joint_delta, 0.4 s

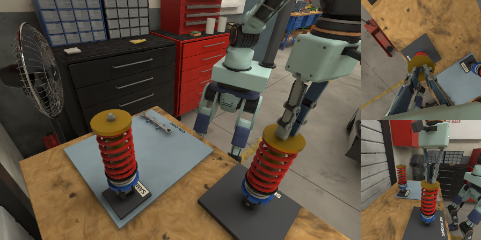R joints -36 45 -28 56 21 83 140, 605 237 319, 0 1 -100, 78 -62 -1, 18. Torso joints 403. Base. Camera 992 166 552, -73 -35 -59, -47 88 5

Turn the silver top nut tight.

R499499499501500501504519 B500500500
